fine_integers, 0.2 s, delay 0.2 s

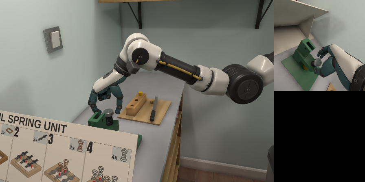R 688 -217 182, 0 0 -100, 100 0 0, 43, tips 15 18 124, 24 75 125, 6 76 125, -10 41 61, -22 39 56. Base. Camera 617 372 518, -4 -91 -42, -100 6 -4
68827,-21748,18152,-22247,-22147,44,4288,1494,1769,12404,2411,7539,12517,646,7575,12540,-962,4087,6117,-2198,3946,5569,0,0,0

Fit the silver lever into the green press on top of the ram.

68870,-21663,18743,-22247,-22148,45,4251,1498,1753,12404,2404,7526,12519,648,7558,12541,-960,4088,6548,-2167,3947,5914,-6,10,0
